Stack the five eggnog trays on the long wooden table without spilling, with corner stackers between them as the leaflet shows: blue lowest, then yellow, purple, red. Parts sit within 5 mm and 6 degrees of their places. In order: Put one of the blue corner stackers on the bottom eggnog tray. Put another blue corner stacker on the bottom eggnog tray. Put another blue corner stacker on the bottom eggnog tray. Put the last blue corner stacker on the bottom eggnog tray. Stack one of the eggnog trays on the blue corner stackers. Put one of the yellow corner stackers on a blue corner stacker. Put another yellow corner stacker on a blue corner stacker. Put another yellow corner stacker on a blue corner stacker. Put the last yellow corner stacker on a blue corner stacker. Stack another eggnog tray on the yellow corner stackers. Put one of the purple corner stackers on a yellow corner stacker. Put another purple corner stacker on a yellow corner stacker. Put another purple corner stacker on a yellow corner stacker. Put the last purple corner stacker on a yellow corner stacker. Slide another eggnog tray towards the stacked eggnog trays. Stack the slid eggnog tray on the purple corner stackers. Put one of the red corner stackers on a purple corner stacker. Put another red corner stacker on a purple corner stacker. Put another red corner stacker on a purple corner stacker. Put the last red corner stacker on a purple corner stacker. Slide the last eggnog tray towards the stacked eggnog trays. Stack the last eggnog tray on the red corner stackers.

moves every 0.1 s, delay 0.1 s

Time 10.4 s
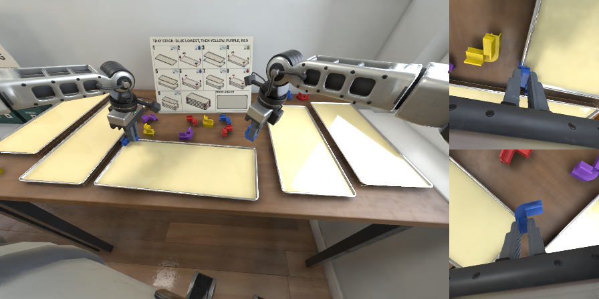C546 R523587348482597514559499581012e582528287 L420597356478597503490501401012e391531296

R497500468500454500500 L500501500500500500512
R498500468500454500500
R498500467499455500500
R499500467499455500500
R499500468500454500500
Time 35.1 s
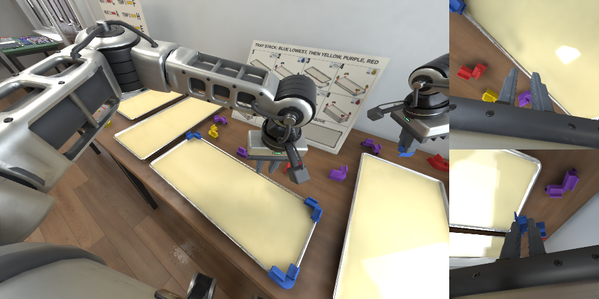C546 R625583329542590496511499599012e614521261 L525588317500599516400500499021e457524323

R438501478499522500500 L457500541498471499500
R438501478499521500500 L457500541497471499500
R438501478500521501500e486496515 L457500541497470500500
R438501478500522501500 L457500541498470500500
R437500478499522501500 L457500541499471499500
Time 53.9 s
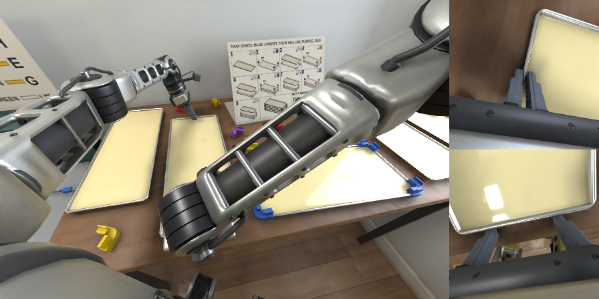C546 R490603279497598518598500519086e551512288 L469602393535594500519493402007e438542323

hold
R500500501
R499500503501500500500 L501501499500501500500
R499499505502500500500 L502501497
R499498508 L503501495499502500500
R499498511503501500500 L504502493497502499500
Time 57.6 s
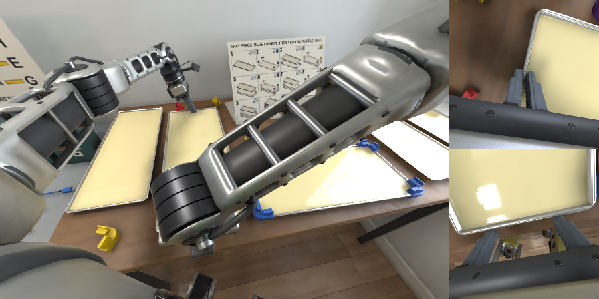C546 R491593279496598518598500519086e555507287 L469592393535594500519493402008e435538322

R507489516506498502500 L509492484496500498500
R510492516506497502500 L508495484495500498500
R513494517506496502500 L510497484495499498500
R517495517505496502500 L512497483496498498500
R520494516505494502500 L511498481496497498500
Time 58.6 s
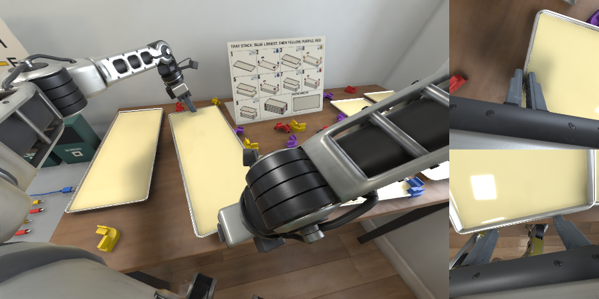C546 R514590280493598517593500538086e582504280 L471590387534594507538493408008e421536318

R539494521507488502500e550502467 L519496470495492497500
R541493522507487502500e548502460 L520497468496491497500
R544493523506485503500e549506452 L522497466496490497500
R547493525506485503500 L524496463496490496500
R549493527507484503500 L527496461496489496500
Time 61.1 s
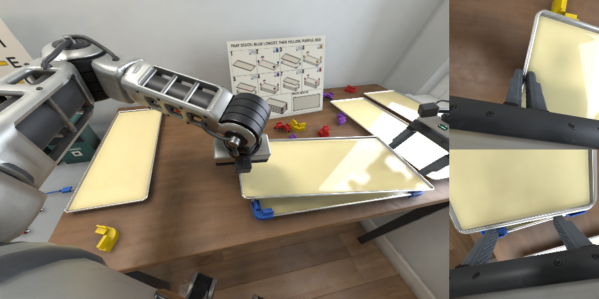C546 R628590325481598498493501600087e617526258 L512589318504593536600493507008e442529323

R487497511501494505500 L525494491500498493500
R486497509501495505500 L523494493501499493500
R484497508501495506500 L521494495501499493500
R483497507 L520493497
R482497506500497506500 L519493498501500493500
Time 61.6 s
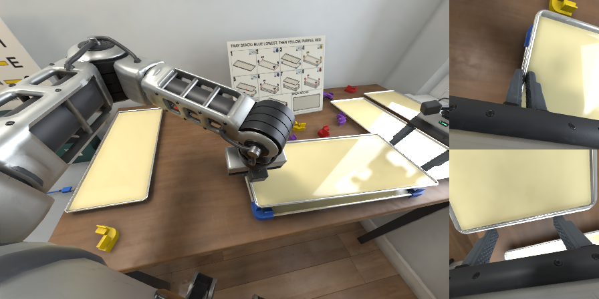C546 R632590329481598497486501599087e612529265 L516589313501594535599493514008e450529324

R481497505500497506500
R480498505 L516494500
R480498504
hold
hold
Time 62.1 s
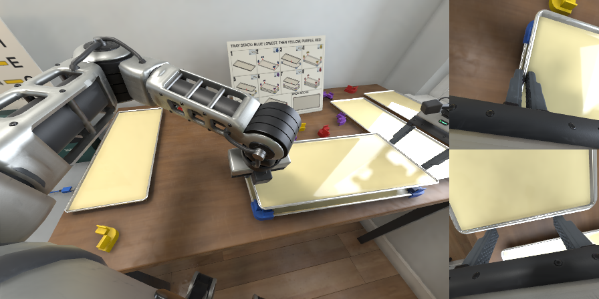C546 R632590330481598496484501599087e610530268 L518589312501594535598493516008e452530323

hold
hold
R480498503 L516495500
R480499503 L515496500
R479502503 L515498501
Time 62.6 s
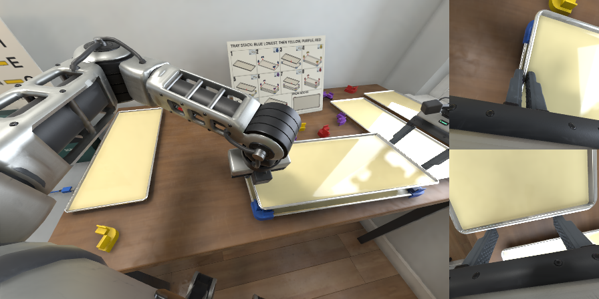C546 R633590330481598496484501599087e610530267 L518589312501594535598493516008e452530323

R479503503 L515499501
R479503503 L515499501
R480502503 L516498501
R480502503 L516498501
R479502503 L515497501
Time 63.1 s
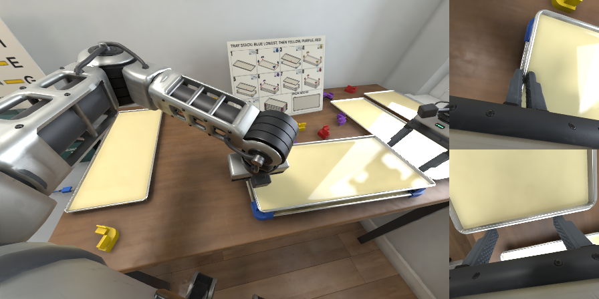C546 R633593329481598496484501599087e610531267 L518592312501594535599493516008e452531324

R479501503 L515497501
R480500503500498505500 L515496500
R480500503
L515496501501502494500
hold
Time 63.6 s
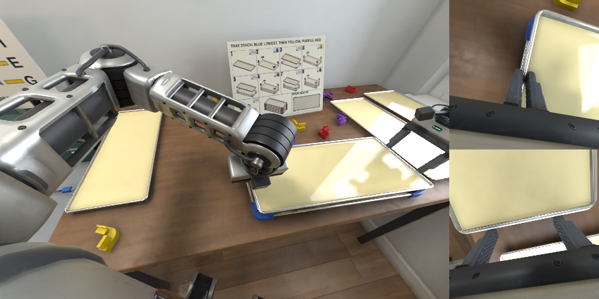C546 R633594329482598496484501599087e611532267 L518593312501594535598493516008e452532324

hold
R482499503500498506505 L513496501501501494500
R485499503500498505500 L511497501501501495500
R489499502500499503500 L508498501501501497500
R493500502500499502500 L505499501500501498500
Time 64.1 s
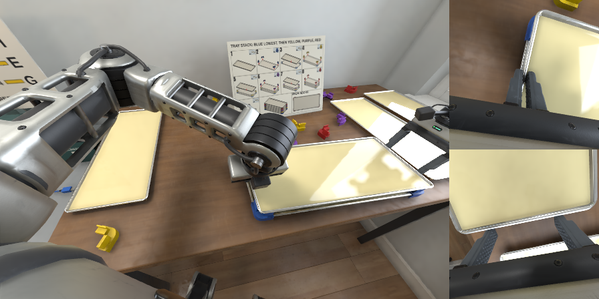C546 R633594329481598496484501599090e610532268 L518593312501594535598493516008e452532324

R497500501500499501500 L503499501500501499500
R500500501500500500500 L501500500500500500514
R501500501500500500503 L500500500
R501500500500500501503
R500500499500500501495
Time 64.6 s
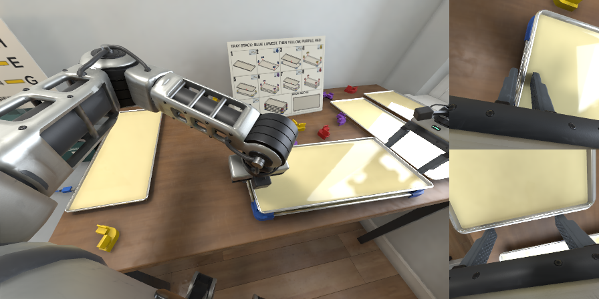C546 R633594330483598496484502599094e610532269 L518593312501594535598493516022e453532324

hold
R502498500 L500499500
R503495501 L500496499
R503491501 L500491497
R503487501 L500487495
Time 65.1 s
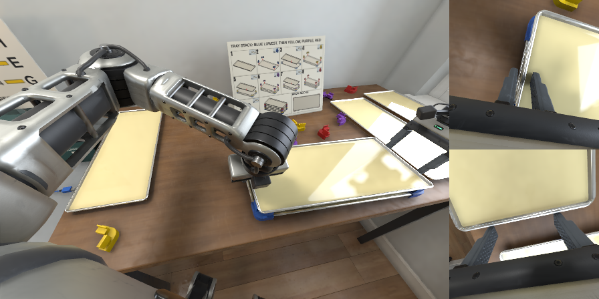C546 R634594330482598496484501599089e609533269 L518593312501594535598493516022e452532324

R503484501 L499485495500500502500
R502483500 L499484496500499503500
R501487500501500500500 L499487498499498504500
R500491500 L499490499499498505500
R500495500
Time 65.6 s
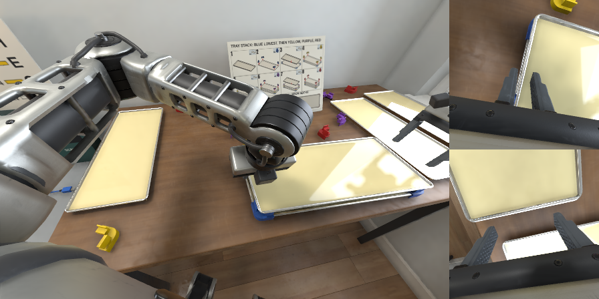C546 R635586330482598496484501599089e607530271 L517585310497594534598497517022e455528323

L500499500
hold
hold
R496496500500502500460 L497496504500500501505
R490492500501505501460 L494492509501499501500
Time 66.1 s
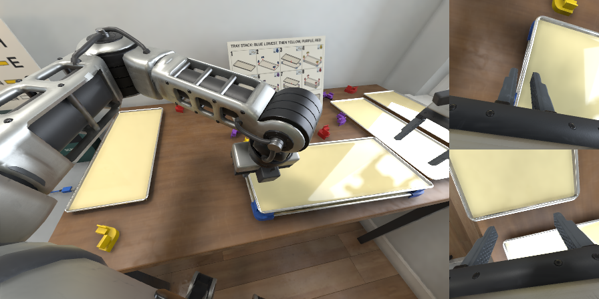C546 R635585330482598497484500599089e608529270 L517584310494594534598500518022e456527323

R478490498501509502460 L488491518503498501500
R468490496500513503475 L482492526505498501497
R459491495500517503500e517483473 L476493534506498501500
R449495495500522504500e515486473 L471496543507497501500
R441499494500525505500e512489475 L467498549508496502500
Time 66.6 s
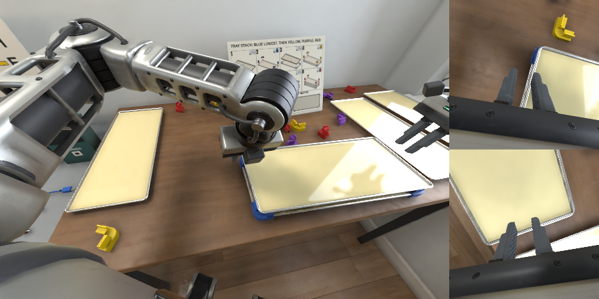C546 R621580329478598501504499600024e617521258 L509580321491591539598500521024e446524323

R439500494501526505500e509491480 L465499552509496502500
R438500494502526505500e506491484 L466499551509496502500
R438499494502526505500e502489490 L469499545508496502500
R439499494502526505500 L475499536506497502500
R439500495503527504500 L485499522504498501500
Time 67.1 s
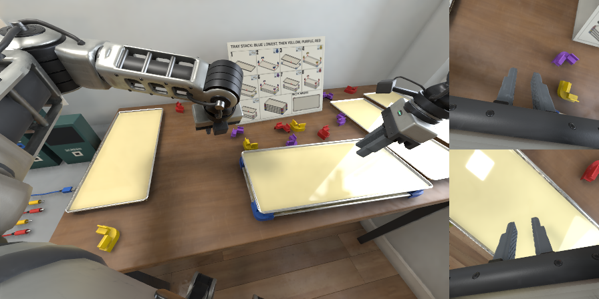C546 R588580325474595516551499586024e621516248 L491579348485584552596500528024e428524320

R440500495503527504500 L493499510
R441499494503526504500 L498500504501500500500
R444499494504525503500 L500500501
R449500495504523503500e471473524
R457500496503520503500
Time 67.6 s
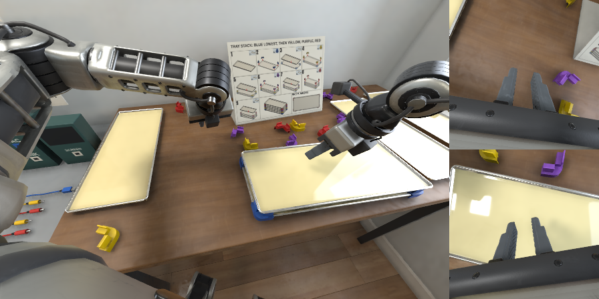C546 R556579322481592533585499552024e613506254 L486579354483582555595500530024e424525319

R473500497501513502500
R487499499501507501500
R496500500
hold
R500500500
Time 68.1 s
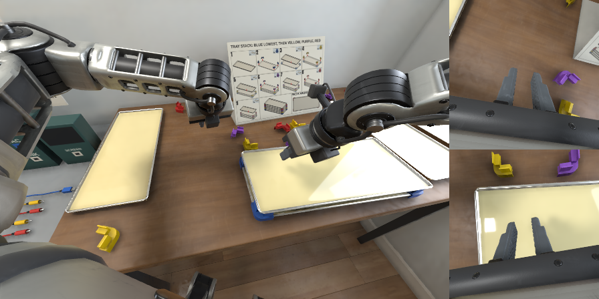C546 R542579321486591540594500533024e604499262 L486579354483582555595500530024e424525319

hold
B500500497
B500500486
B500500468
B500500454
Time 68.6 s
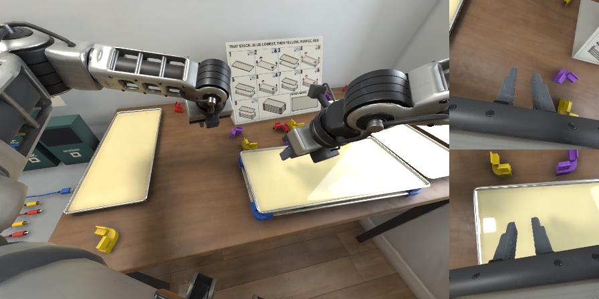C546 R542579321486591540594500533024e604499262 L487579354483582555595500530024e425525319

R502500499 L502500500 B500500450
B500500457
R500500500 B500500472
L498500500
R498500501
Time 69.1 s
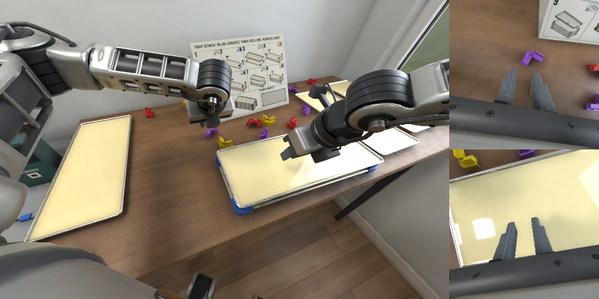C546 R542579321486591540594500533024e604499262 L487579354483582555595500530024e425525319

hold
hold
hold
R496500503 L498500504
R490500508 L495500512500501500500
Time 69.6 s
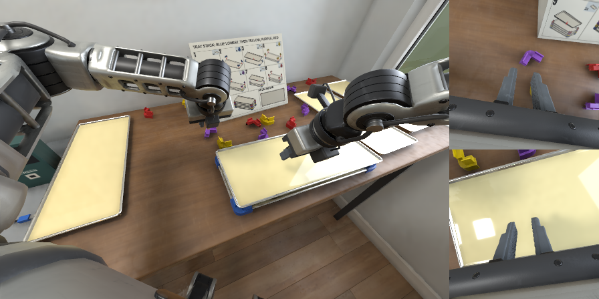C546 R542579321486591540594500533024e604499262 L486579354483582555595500530024e424525319

R477500518 L489500526500504500500
R465500528 L482500540500507500500
R456500535e459505533 L474501550500510500500
R450500539e452508533 L469501554500513500500
R448499541e450513531 L466500554500514500500
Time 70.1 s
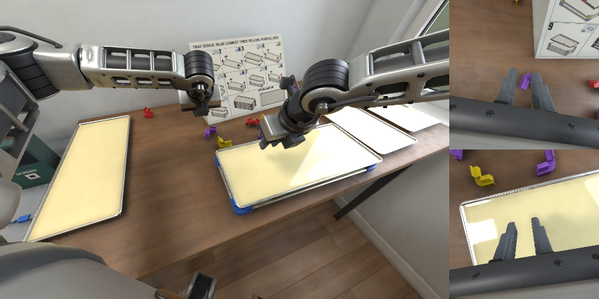C546 R528580332486591540594500533024e590500274 L479579371488582556598500520024e417526316

R449501540e449519528 L465499554501515500500
R453508537e451524523 L468499555501516499500
R460514532e455527518 L472501556500517499500
R474514522e468521511 L479507554501515500500
R487512512 L487513548501513500500
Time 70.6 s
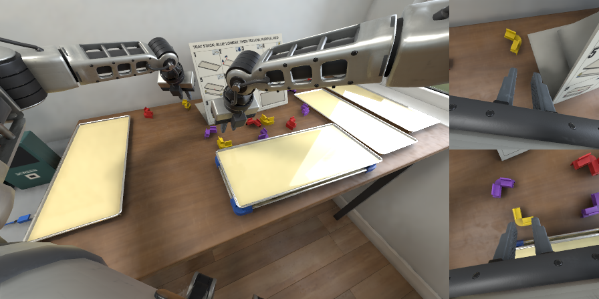C546 R501583353486591539594500533024e563512288 L461580401505583556600500492024e413529314

R496506505 L494514532501509500500
L498512517501504500500
R500500500 L500506507
hold
hold
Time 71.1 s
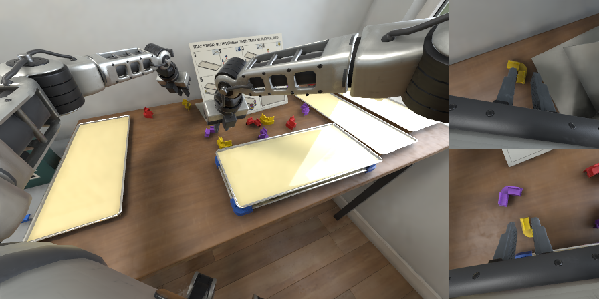C546 R498586356486591540594500533024e558515289 L456586416512582556598500478024e422535319

hold
R500502501 L500502500
R500506501 L500506500500501500500
R500513501 L499514500
R500520500 L500520500
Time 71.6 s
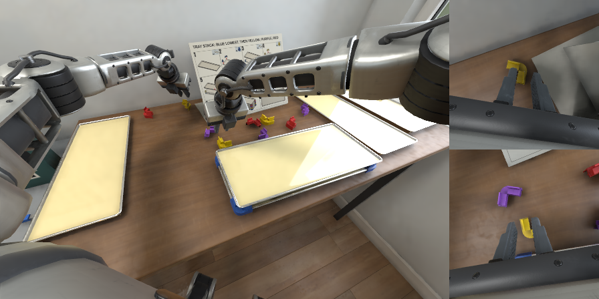C546 R498588356486591540594500533024e558517290 L456588416513582556597500478024e422536319

R499523500 L501523500
R500522500 L501521500
R500515500 L499515500
R500508500 L499508500
L500503500
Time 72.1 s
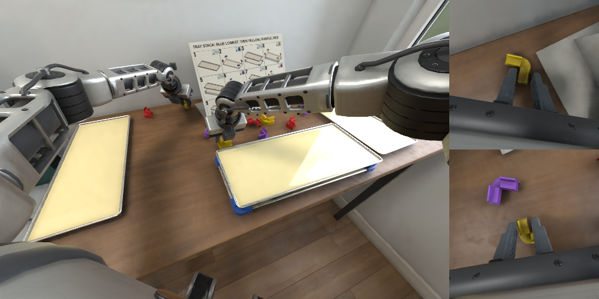C546 R498598356486591540594500533024e557522291 L456597416513582556597500478024e423540319

hold
hold
R500500500500500500476 L500500500500500500476
hold
hold
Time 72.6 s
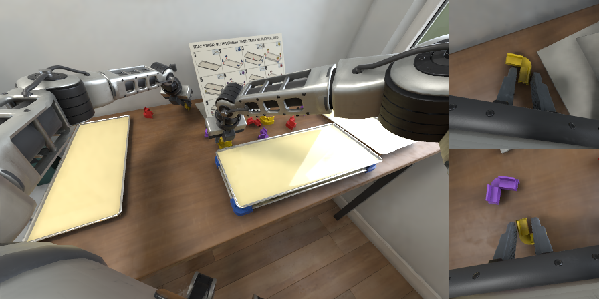C546 R498598356486591540594500533020e557522291 L456598416513582556597500478022e424540319

hold
hold
hold
R500495500 L500495500
R500487500 L500487500
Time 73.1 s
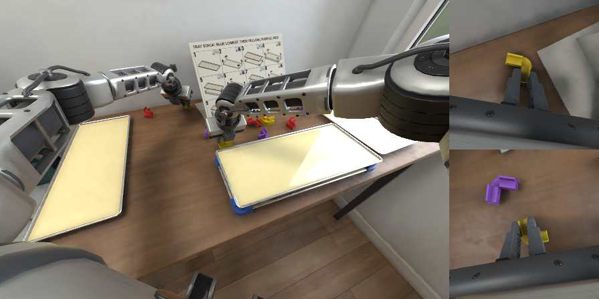C546 R498598356486591540594500533012e557522291 L456598416513582556597500478012e424540319

R501471499500499500500 L500471499500499499500
R503458497500497500500 L501458495500498499500
R509455490500492500500 L503454484500494500500
R516461481499485500500 L506460471499488501500
R524475472499477500500 L511475459499482500500
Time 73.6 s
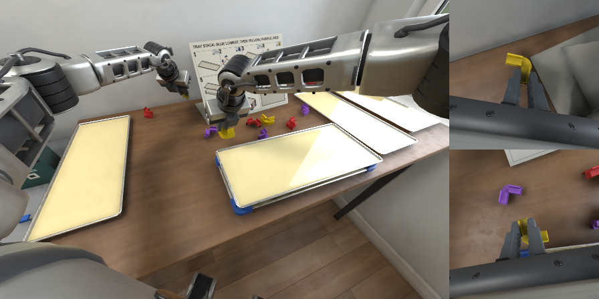C546 R500580353483591539591500541012e567511287 L458579411509582557599500484012e417530316

R530489465500471501500 L516490451500478500500e487485492
R534497462500468501500 L520498448500475500500e499486498
R535500460499467500500 L524500448499473500500
R535502459499466500500 L528502449499472500500
R535502459499466500500 L530502450499472501500
